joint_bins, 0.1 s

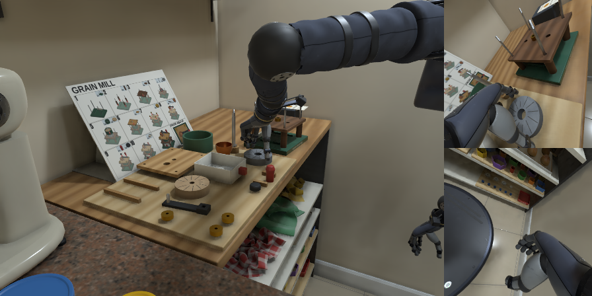R joints -24 12 -8 49 26 -10 -12, 96 -290 488, -37 0 -93, 93 0 -37, 60, tips 15 9 125, 21 84 126, 4 85 125, -12 85 122, -28 87 109. L joints 80 68 -109 117 40 -39 54, 484 259 946, 0 0 -100, -94 34 0, 96, tips 15 12 123, 24 -105 124, 6 -106 126, -10 -41 66, -22 -40 59. Torso joints 801. Camera -155 956 1308, 71 -61 -35, -65 -76 -1

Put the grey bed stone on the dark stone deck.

128 128 128 128 128 128 128 160 128 128 128 128 128 128 128 128 128 128 128 128 128 128 128 126 127 128 127 126 129 130 255 128 128 128 128 128 128 128 128 128 128 128 128 128 128 128 128
